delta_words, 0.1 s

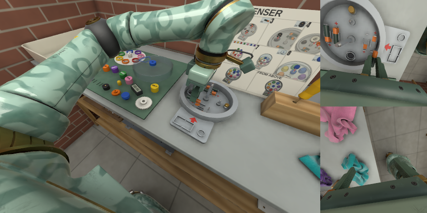R 543 112 -195, 0 100 0, -52 0 -85, 110. L 117 257 258, -1 100 0, -58 -1 -81, 13. Base. Head 32 50. Camera 330, 0 77 64, 100 0 0

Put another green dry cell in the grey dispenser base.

R left 1 tipaway 0 L right 24 down 8 near 9 ccw 1 close 3
